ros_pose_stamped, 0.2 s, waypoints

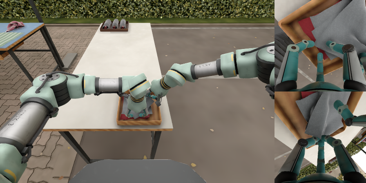R 599 -64 901, 34 41 -85, 53 66 53, 0, tips 0 -8 148, 7 5 149, -4 6 148. L 506 6 866, 17 4 -98, 98 6 17, 38, tips 0 27 147, 24 -14 146, -23 -14 146. Base. Head 0 45. Camera 109 -1 1422, 70 0 -71, 0 -100 0
right_pose: {position: {x: 0.5986, y: -0.0644, z: 0.9013}, orientation: {x: 0.321, y: 0.906, z: 0.261, w: 0.094}}
right_gripper: {position: 0.0000}
right_thumb: {thumb_x: 0.0000, thumb_y: -0.0083, thumb_z: 0.1485}
right_index: {index_x: 0.0066, index_y: 0.0054, index_z: 0.1487}
right_middle: {middle_x: -0.0039, middle_y: 0.0061, middle_z: 0.1482}
left_pose: {position: {x: 0.5059, y: 0.0059, z: 0.8661}, orientation: {x: 0.681, y: 0.726, z: 0.073, w: 0.049}}
left_gripper: {position: 0.0384}
left_thumb: {thumb_x: 0.0000, thumb_y: 0.0271, thumb_z: 0.1465}
left_index: {index_x: 0.0238, index_y: -0.0138, index_z: 0.1463}
left_middle: {middle_x: -0.0233, middle_y: -0.0138, middle_z: 0.1462}
base: {forward: 0.0000, left: 0.0000, turn_left: 0.000}
head: {pan: 0.002, tilt: 0.784}

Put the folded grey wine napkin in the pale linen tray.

right_gripper: {position: 0.0125}
right_thumb: {thumb_x: 0.0000, thumb_y: 0.0100, thumb_z: 0.1387}
right_index: {index_x: -0.0139, index_y: -0.0079, index_z: 0.1340}
right_middle: {middle_x: 0.0148, middle_y: -0.0081, middle_z: 0.1342}
left_pose: {position: {x: 0.5049, y: 0.0035, z: 0.8618}, orientation: {x: 0.660, y: 0.747, z: 0.062, w: 0.052}}
left_thumb: {thumb_x: 0.0000, thumb_y: 0.0273, thumb_z: 0.1466}
left_index: {index_x: 0.0231, index_y: -0.0140, index_z: 0.1463}
left_middle: {middle_x: -0.0236, middle_y: -0.0138, middle_z: 0.1463}
head: {pan: 0.003, tilt: 0.784}
